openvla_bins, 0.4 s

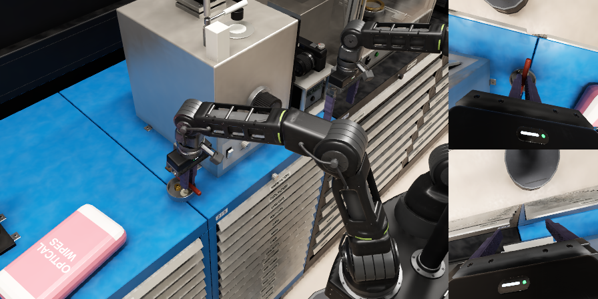R 365 -133 1447, 1 71 70, -72 50 -49, 110. L -100 87 1236, -10 61 78, -72 50 -48, 11. Camera 996, -1 -71 -70

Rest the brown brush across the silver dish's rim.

128 128 128 128 128 128 255 125 128 129 128 128 128 0
